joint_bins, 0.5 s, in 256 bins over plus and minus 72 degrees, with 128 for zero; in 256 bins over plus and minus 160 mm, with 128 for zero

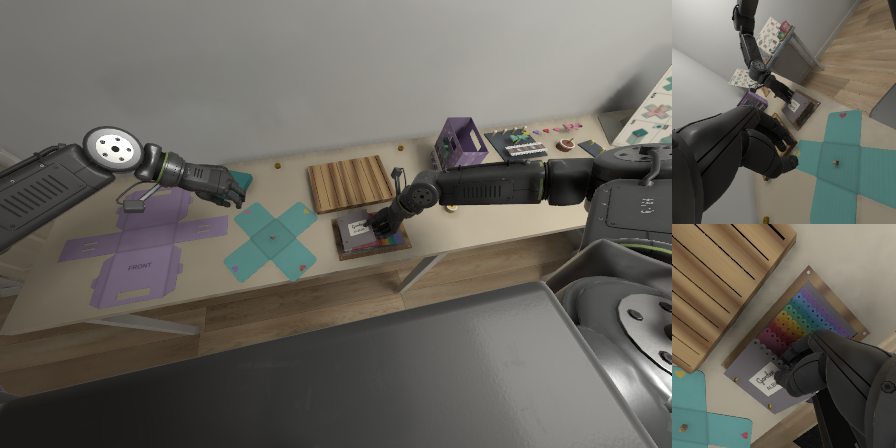R joints 77 62 -114 112 87 -38 135, 413 -165 857, 4 89 -46, 4 -46 -89, 0, tips 14 38 101, 18 49 103, 4 48 102, -10 54 102, -23 57 92. L joints 72 61 -78 108 115 -59 -65, 453 157 1004, 11 -14 -98, 16 98 -12, 13, tips 13 -27 104, 20 -52 105, 5 -52 105, -8 -34 55, -18 -33 50. Torso joints 768. Base. Head -12 60. Camera 119 -14 1421, 49 -10 -87, -20 -98 0

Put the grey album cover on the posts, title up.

134 124 127 133 113 114 147 16 128 119 131 128 133 129 128 133 129 128 132 128 128 132 128 123 135 123 135 110 148 158 190 128 142 128 128 113 128 128 114 128 128 128 128 128 128 128 128 128 128 128 128 128
